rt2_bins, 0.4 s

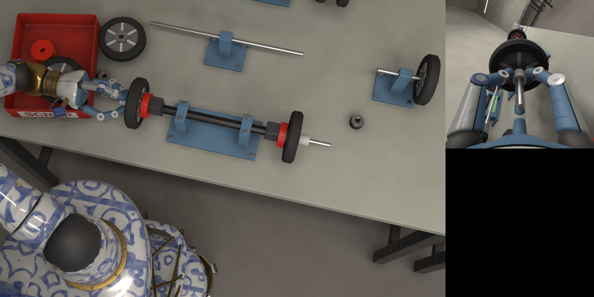R 410 8 84, -4 -100 -5, 0 5 -100, 22, tips 0 -19 146, 16 9 147, -16 9 147. Base. Camera -40 -314 1293, 30 6 -95, 19 -98 0

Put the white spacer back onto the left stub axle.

0 128 128 128 128 128 128 200 128 126 129 131 130 128 124 130 128 128 128 128
